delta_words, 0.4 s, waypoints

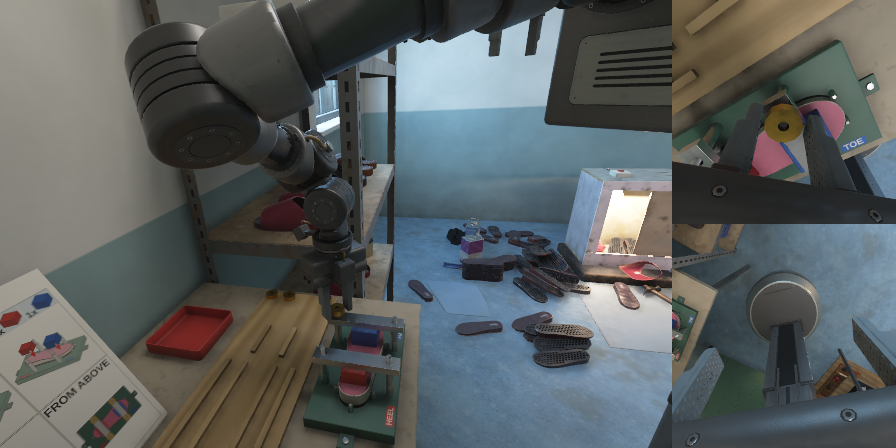R 382 -49 798, 0 100 0, 88 0 48, 110. L -19 386 518, 0 100 0, 85 0 53, 36. Base. Camera 488, -2 38 92, 100 6 0

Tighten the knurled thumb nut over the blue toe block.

R down 1 L right 0 cw 28 close 17 B500500500
